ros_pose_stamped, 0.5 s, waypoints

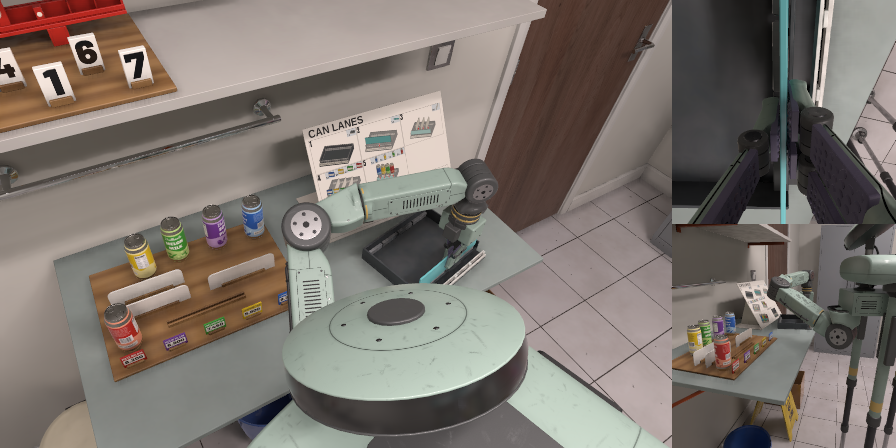R 326 -502 65, 0 0 -100, -100 2 0, 3. Base. Camera 20 252 948, 47 -51 -72, -71 -71 4
pose: {position: {x: 0.3258, y: -0.5015, z: 0.0650}, orientation: {x: -0.698, y: 0.716, z: -0.002, w: 0.000}}
gripper: {position: 0.0032}
base: {forward: 0.0000, left: 0.0000, turn_left: 0.000}

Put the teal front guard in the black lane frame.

pose: {position: {x: 0.3258, y: -0.5016, z: 0.0518}, orientation: {x: -0.698, y: 0.716, z: -0.003, w: 0.000}}
gripper: {position: 0.0004}
